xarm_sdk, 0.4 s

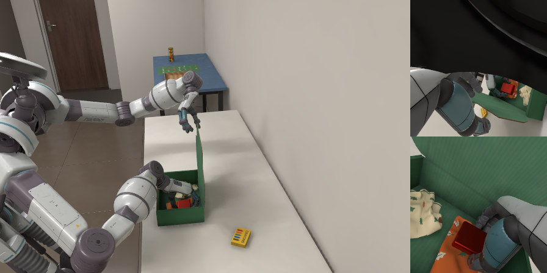R 695 -72 32, 7 0 -100, 100 -5 7, 55, tips 21 19 153, 34 94 155, 9 95 154. L 778 190 305, 28 -45 -85, 62 76 -20, 60, tips 22 -18 153, 33 -98 155, 9 -98 154. Base. Camera 636 -1301 1041, 12 88 -47, 99 -15 -3
right.set_servo_cartesian([695.4, -71.7, 32.1, 176.0, 0.0, 87.3])
right.set_gripper_position(392)
right.move_thumb(21.2, 19.3, 152.9)
right.move_index(33.5, 94.3, 154.6)
right.move_middle(8.7, 94.8, 154.0)
left.set_servo_cartesian([778.0, 189.5, 305.5, -166.6, 29.2, 147.7])
left.set_gripper_position(430)
left.move_thumb(21.6, -17.7, 153.4)
left.move_index(33.3, -98.2, 154.8)
left.move_middle(8.8, -98.5, 154.4)
base.move(0.0, 0.0, 0.0)

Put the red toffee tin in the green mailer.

right.set_servo_cartesian([695.4, -71.7, 30.0, 176.0, 0.0, 87.3])
right.set_gripper_position(289)
right.move_thumb(22.2, 25.1, 152.9)
right.move_index(33.5, 93.2, 154.6)
right.move_middle(8.7, 93.7, 154.1)
left.set_servo_cartesian([778.0, 189.8, 305.4, -166.6, 29.2, 147.7])
left.set_gripper_position(429)
left.move_thumb(21.7, -17.5, 153.4)
left.move_index(33.3, -97.8, 154.8)
left.move_middle(8.8, -98.8, 154.4)
base.move(0.0, 0.1, 0.0)
